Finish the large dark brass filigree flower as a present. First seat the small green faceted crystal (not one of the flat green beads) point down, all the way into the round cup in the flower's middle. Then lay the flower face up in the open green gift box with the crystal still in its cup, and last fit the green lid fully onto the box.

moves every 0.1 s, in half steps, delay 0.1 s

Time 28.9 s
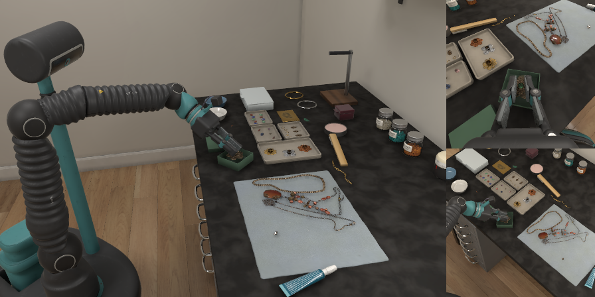C530 R496646496572558462453500412014e373603469

R500522500
R500516500
hold
R500502500500500500510
R500500500500500500506
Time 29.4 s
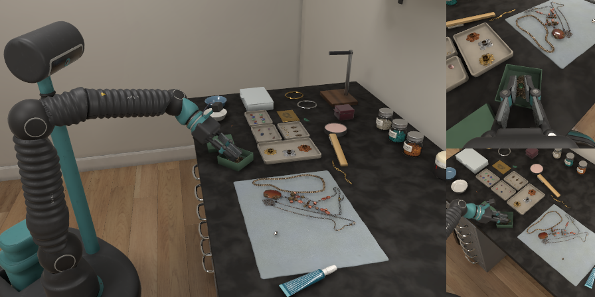C530 R496651496572558462453500412014e373603469

hold
hold
hold
hold
hold
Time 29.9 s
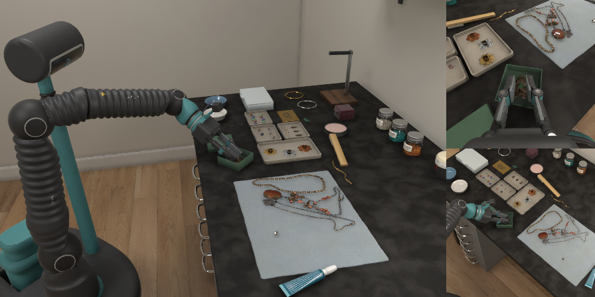C530 R496651497572558462453500412021e373603469

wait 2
R498480499
R499462502
R495454511500492500500
R492460526500484500540
R486470539500474500540
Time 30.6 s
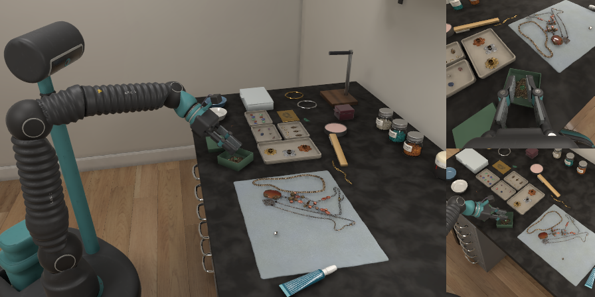C530 R496644498573558464456500410021e372603468

R484482549502468501540
R480494552502464501540
R481502554502464501540
R481508554500462500540
R482514553500462500540
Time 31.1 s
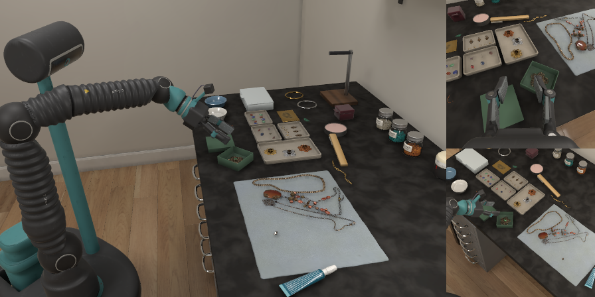C530 R491641511580558487484500401061e366603465

R482516548502466501525
R486516543502470501500
R489514534502476501500
R492508523500484500500
R495506511500492500500
